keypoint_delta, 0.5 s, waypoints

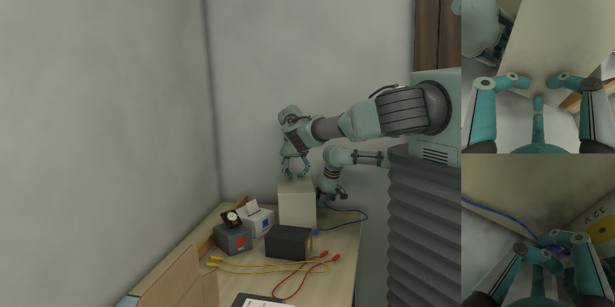R 321 591 1459, -12 93 36, -98 -16 9, 14, tips 0 27 99, 9 3 132, -8 4 130. L 206 472 1468, 0 100 0, -59 0 -80, 29, tips 0 22 133, 19 -11 132, -20 -11 132. Base. Camera 625, -2 24 97, 100 8 0

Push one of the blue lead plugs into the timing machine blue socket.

R493503495487491519514496516t500500500i493498496m508500496 L500502500498500497503500504t500500499i500500500m500500500 B500500500
